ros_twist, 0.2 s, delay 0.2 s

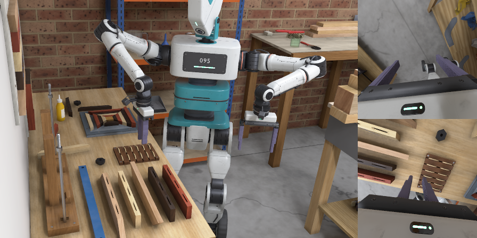R 400 -251 137, 0 0 -100, -87 -49 0, 34. L 401 248 138, 0 0 -100, 0 -100 0, 128. Base. Camera 1940 -49 957, -91 -3 -42, -6 100 6

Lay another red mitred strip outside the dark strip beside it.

right_twist: {linear: {x: 0.000, y: 0.000, z: 0.000}, angular: {x: 0.00, y: 0.00, z: 0.00}}
right_gripper: {position: 0.034}
left_twist: {linear: {x: 0.000, y: 0.000, z: 0.000}, angular: {x: 0.00, y: 0.00, z: 0.00}}
left_gripper: {position: 0.128}
cmd_vel: {linear: {x: 0.000, y: 0.000}, angular: {z: -0.56}}
